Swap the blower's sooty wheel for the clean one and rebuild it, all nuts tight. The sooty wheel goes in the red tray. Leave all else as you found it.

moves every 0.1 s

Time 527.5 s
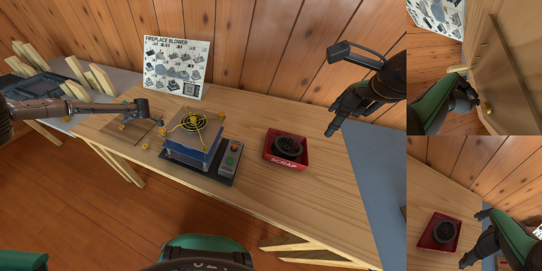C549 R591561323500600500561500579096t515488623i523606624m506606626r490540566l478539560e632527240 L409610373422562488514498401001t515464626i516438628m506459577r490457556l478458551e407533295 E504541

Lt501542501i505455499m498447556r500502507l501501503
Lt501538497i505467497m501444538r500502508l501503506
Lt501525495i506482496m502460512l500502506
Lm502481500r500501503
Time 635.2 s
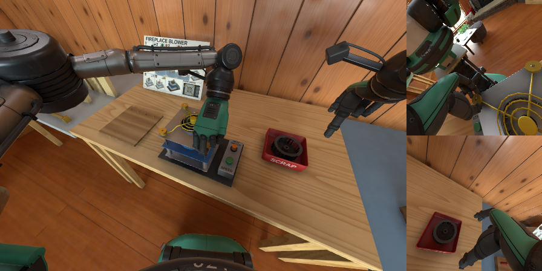C549 R591562323500600500561500579096t515488623i523606624m506606626r490540566l478539560e632527240 L504579314501600500535500594018t515470624i524437625m506438624r490458556l478458551e440522307 E504541

Lt500489497i498508498m501502500
Lt500493499i499504499m500501500
Lt501499500i500501500
Lt501500500i501499500m499500500
L499500500500499500500t501501500i500498500m500499500
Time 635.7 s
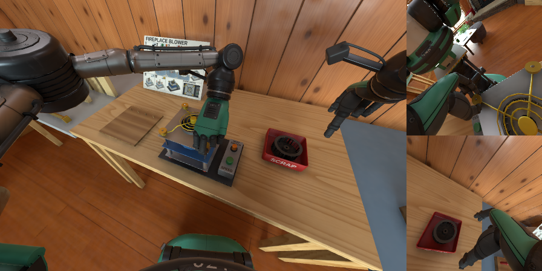C549 R591562323500600500561500579096t515488623i523606624m506606626r490540566l478539560e632527240 L504579314500600500535500594020t514472624i524436626m506437625r490457556l478458551e441522307 E504541

L500500500500495500500t501501500i500498500m500498500
L500500500500489500500t501502500i500497500m500497500
L499500500500478500500t501505500i500495500m500494500r500501502l500501502e486499498
L499500500500462499500r500502506l500501503
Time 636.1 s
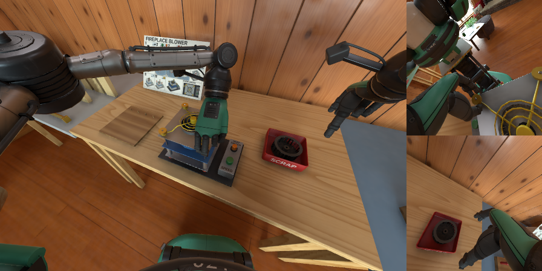C549 R591562323500600500561500579096t515488623i523606624m506606626r490540566l478539560e632527240 L504579314500600500517500599027t515475624i524432626m506433625r490457556l478459551e437522307 E504541

L499499500500450499500t500503500r500501504l501502506e461500491
L499499500499445499500r500503504l500500504
L499499500500444499500m500499501r500502504l500500502e454495482
L500500500500444498500l500500502
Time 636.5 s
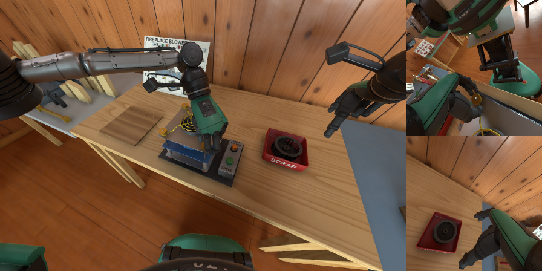C549 R591562323500600500561500579096t515488623i523606624m506606626r490540566l478539560e632527240 L504579314499600500443499582033t515477624i524430626m506430625r490461562l478460556e420522301 E504541

L500499500500445498500e458488475
L499499500500445498500r500500502
L500498500500447498500l500500502
L500498499500454498500r500499501e484474479
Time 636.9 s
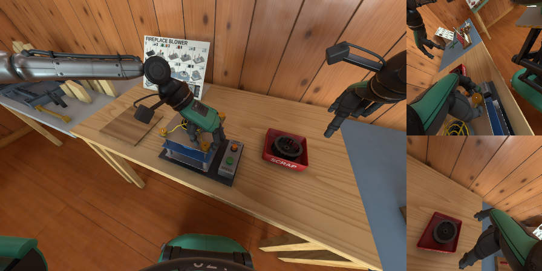C549 R591562323500600500561500579096t515488623i523606624m506606626r490540566l478539560e632527240 L504579314499600500401499515033t515478624i524430626m506429626r490461565l478460558e405516291 E504541

L500499499500460499500r500499501e496464483
L501499499500463499500l501501501
L501499498500465499500e505477492
L500499499500466500500
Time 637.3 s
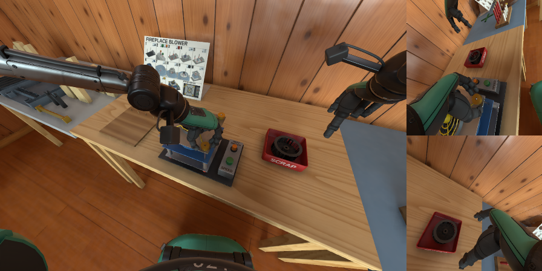C549 R591562323500600500561500579096t515488623i523606624m506606626r490540566l478539560e632527240 L504579314500600499409500459033t515478624i524430626m506429626r490460566l479461560e404503285 E504541

L500500500500465500500
L500500500500460500500
L501499500500456499500
L501499500500451499500e537486516
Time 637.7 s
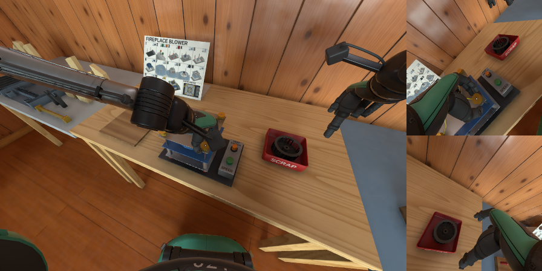C549 R591562323500600500561500579096t515488623i523606624m506606626r490540566l478539560e632527240 L504579314500600499446500416033t515478624i524430626m506429626r490460566l479461560e411498288 E504541

L501500499500447500500
L501500500500445501500e556488519
L501500500499444500500
L501500499499444500500e553499513
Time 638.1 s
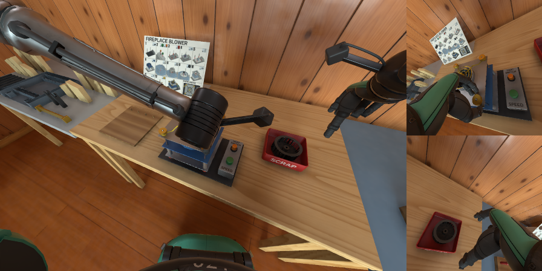C549 R591562323500600500562500579096t515488623i523606624m506606626r490540566l478539560e632527240 L504579315501600500524500403033t515478624i524430626m506429626r490460566l479461560e432494296 E504541

L500500498499444501500
L500500498499444501500e541506508
L501501498498445500500
L501501499498461500500
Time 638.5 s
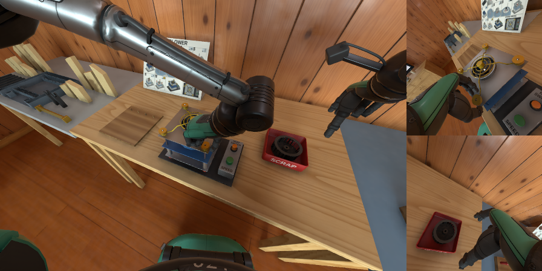C549 R591562323500600500562500579096t515488623i523606624m506606626r490540566l478539560e632527240 L504579314501600501588500452033t515478624i524430626m506429626r490460566l479461560e449496299 E504541

L500500499499483501500
hold
hold
hold
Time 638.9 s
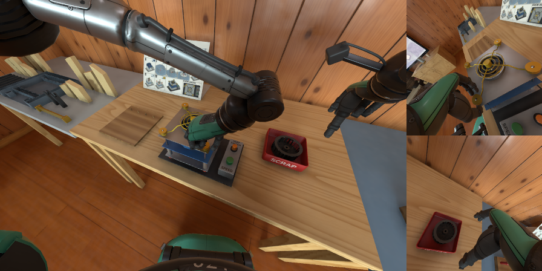C549 R591562323500600500561500579096t515488623i523606624m506606626r490540566l478539560e632527240 L504579314500600500594500465033t515478624i524430626m506429626r490460566l479461560e452498300 E504541

hold
Lt500496500i500505500m501504500
Lt500495500i500506500m501506500
Lt500495500i500506500
L500500500500501500500t500495500i500506500m500506500
